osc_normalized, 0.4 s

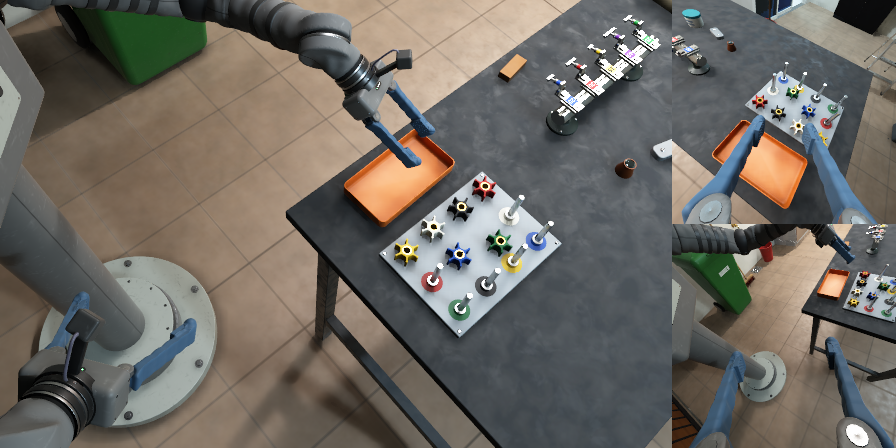R 361 -275 1138, 11 73 -67, 98 -19 -4, 124. L 753 119 987, 70 -29 -65, -36 -93 3, 59. Camera 590 -486 1846, 2 45 -89, 100 3 4

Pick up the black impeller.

[0.000, 0.000, 0.000, 0.000, 0.000, 0.000, -1.00, 0.449, -0.154, -0.214, 0.020, -0.019, 0.374, 0.04]
